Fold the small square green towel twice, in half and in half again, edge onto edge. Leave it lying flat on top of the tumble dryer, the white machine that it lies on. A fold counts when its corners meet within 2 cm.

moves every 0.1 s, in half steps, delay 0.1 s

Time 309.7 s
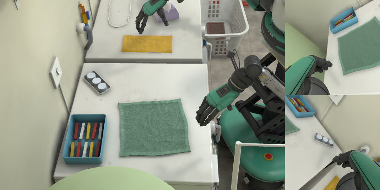C547 R497740571500600500405500469096t515488623i521606624m504606625r487607622l472604602e552738644 L545747457501600500595499530096t515512623i521394624m504394625r487393622l472396602e633746440

hold
Lm500502500
Li498500500m500519499r500511501l500502501
Li496500500m500544485r500542494l502524507
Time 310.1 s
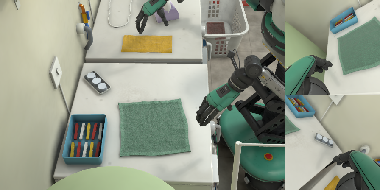C547 R497740571500600500405500469096t515488623i521606624m504606625r487607622l472604602e552738644 L545747457501600500595499530096t515512623i521394624m504395625r488393622l472396602e633746440

Li495500500m501555462r502564467l506554496
Lm502542456r503551448l507561468
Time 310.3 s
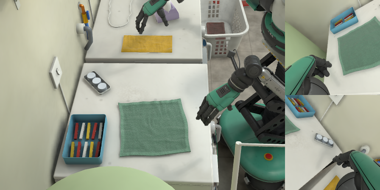C547 R497740571500600500405500469096t515488623i521606624m504606625r487607622l472604602e552738644 L545747457501600500595499530086t515512623i518395624m504427618r487422620l473410608e633746440

Li498500500m502518469l504538454
Lm501504487r501504479l502512463
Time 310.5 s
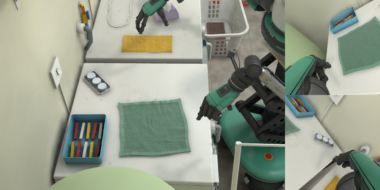C547 R497740571500600500405500469096t515488623i521606624m504606625r487607622l472604602e552738644 L545747457501600500595499530072t515512623i516396624m505455585r490460581l478458587e633746440

Lm500501494l500500483
Lm500500495r500500495l501500494
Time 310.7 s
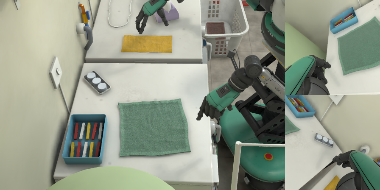C547 R497740571500600500405500469096t515488623i521606624m504606625r487607622l472604602e552738644 L545747457501600500595499530072t515512623i516395624m506456579r490461571l479461563e633746440

Rm500498500
Ri498500500m500481499r500489501l500498501
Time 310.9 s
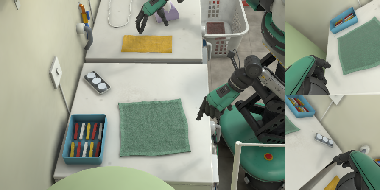C547 R497740571500600500405500469096t515488623i521606624m504606625r487607622l472604602e552738644 L545747457501600500595499530072t515512623i515394624m506456575r490461568l479461560e633746440

Ri496500500m500456485r500458494l502476507
Ri495500500m502445462r502437467l506446496
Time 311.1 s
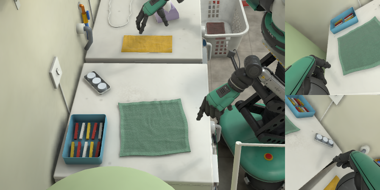C547 R497740571500600500405500469096t515488623i520606624m504594625r487600622l472602603e552738644 L545747457501600500595499530072t515512623i515394624m506456574r490460567l479461559e633746440

Rm502458456r503449447l507439468
Ri498500500m502482469r502476456l505461455
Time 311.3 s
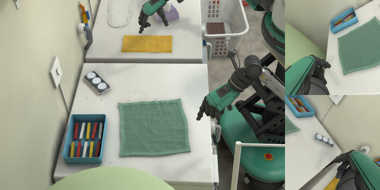C547 R497740571500600500405500469076t515488623i517605624m505553600r488551603l476563606e552738644 L545747457501600500595499530072t515512623i515394624m506456574r490460567l479461559e633746440

Rr501496479l501489465
Rm500499494l500501483
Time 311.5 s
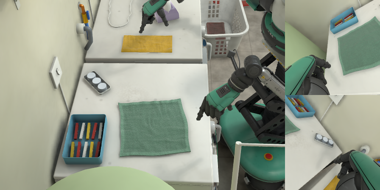C547 R497740571500600500405500469071t515488623i516605624m506544579r490539571l479538566e552738644 L545747457501600500595499530072t515512623i515394624m506456574r490460567l479461559e633746440

Ri500499500m500500495r500501495
R503502492t500506501i500494501l501500497 L496502499500502500500t500494501i500505501
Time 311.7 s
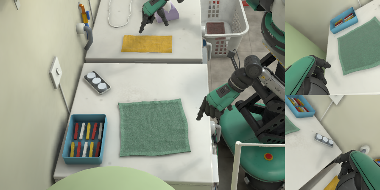C547 R497740571500600500405500469072t515488623i516605624m506543577r490539570l478539562e552738644 L545747457501600500595499530072t515512623i515394624m506456574r490460567l479461559e633746440

R508506479t500511501i500489501 L491506499500506500500t500489501i500511501
R514512460t500512501i499485501 L483510496500510500500t500488501i500511501
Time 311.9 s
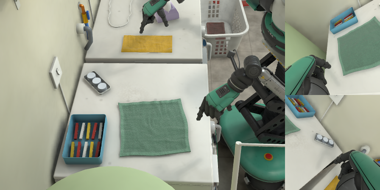C547 R498740570500600500405500469066t515491624i516601625m506544575r490540566l479539560e552738643 L544747457501600500596499529067t515509624i516398625m506456574r490460567l479461559e633746440

R517516446500498500500t500513500i500486500 L476516493500514500500t500487500i500512500
R522522427t500513500i500487500 L468522490500518500500t500487500i500513500
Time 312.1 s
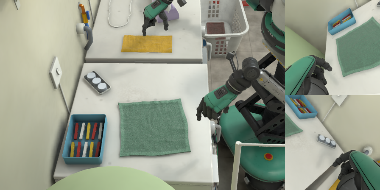C547 R499741566500600500405500469053t515499624i515591625m506544574r490540566l479539560e551738641 L542748457501600500597499525055t515501624i516406625m506456574r490460567l479461559e633747441

R526528413500498500500t500513500i500488500 L462526488500522500500t500487500i500513500
R530534403500496500500t500513500i500487500 L458530487499524502500t500486500i500513500
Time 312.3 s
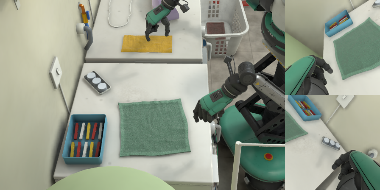C547 R501744558500600500405500468041t515508624i515583625m506544574r490540566l479539560e549739637 L539751456501600500598499518042t515493624i516415625m506456574r490460567l479461559e631747441

R529536401t500511500i500488500 L458532487499524502500t500488500i500512500
R531538402t500510500i500495500 L459534488499524502500t500490500i500510500
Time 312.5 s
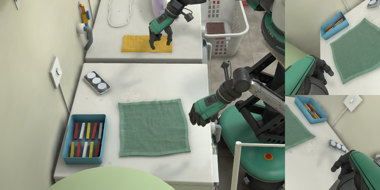C547 R504747548500600501406500467029t515515624i515575625m506544574r490540566l479539560e548741630 L534754454501600500600499510030t515484624i516422625m506456574r490460567l479461559e629749442

R530538403499498502500t500507500i500496500e495508435 L461536489502524501500t500493500i500504500
R530542406499496502500t501506499i501491498m500500499r500500499l500500499e498508437 L465538490502524501500t500498500i500503500
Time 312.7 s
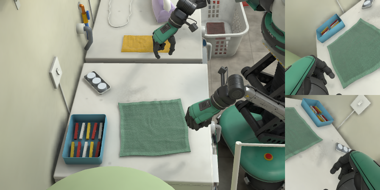C547 R507751538500600501406500467022t515521624i515572625m506544574r490540566l479539560e547742622 L530758453501600500600499501021t515479624i516429625m506456574r490460567l479461559e627750443

R529546408t500499500i500498500m501500500r500499500e502510435 L467540491499524502500t500502500i499500500
R530552411498498499500t500503499i500497499m501500500r500499500 L469542492499526502500t500495499i500508499m500500499r500499498l500499499
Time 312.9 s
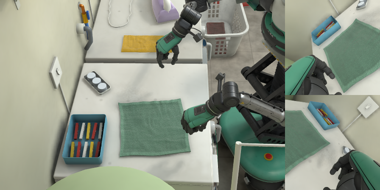C547 R511757526500600501406500465016t516524624i516566624m506544574r490540566l479539559e547743612 L525763452501600500599500490020t515477624i516429625m506456574r490460567l479461559e624751445

R527558414498498499500t501514497i501489497m500500498r500500498l500500498 L471544492499526502500t500498500i500501500m500501500r500499500l500499500
R522560427500496500500t499501500i499502500m499500500r500501500l500500501 L477544494500522500500t501492499i501506499m500500499r500500499
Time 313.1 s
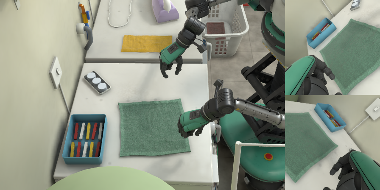C547 R513761519500600500406500465016t515524624i516567624m507544574r490540566l479539559e547744609 L523766451500600500598500483017t515476624i515432625m506456574r490460566l479461559e623752446

R518556444t500504500i500497500m499500500r500501500l501500500 L485540494500518500500t500501500i500498500m500500501r500500501l500500501
R512548462t499493502i499508502m500500502r500500501l500500501 L490530497500514500500
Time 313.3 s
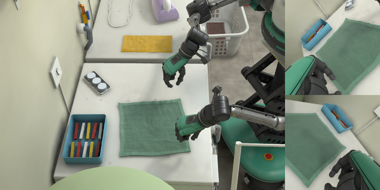C547 R515768511500600501407501463009t515530623i516564624m506544573r490540565l479539559e548746602 L521771450501600500597499475013t516473624i516434625m506457573r490460566l479460559e621753447

R509540477m500500501 L496522499499512502500i499497501
R505526489 L499512502
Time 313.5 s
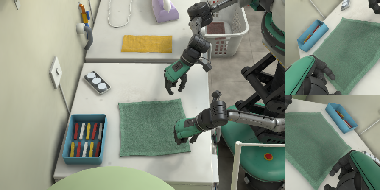C547 R516773508500600501407500463012t515528624i516566625m506544574r490540566l479539559e549748599 L520774450500600500596500471016t515475624i516432625m506457574r490460566l479461560e620753448

Rt500498500 L500504500
L500500500500500500500
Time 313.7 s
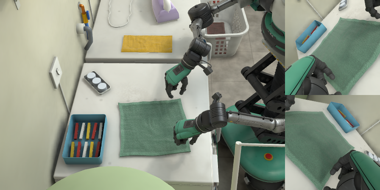C547 R517775507500600500407500463016t515525624i515568625m506544574r490540566l478539559e550749598 L520775450500600500595500469017t515476624i515430626m506457574r490460566l479461560e620754449

hold
hold
R500504497 L502504501
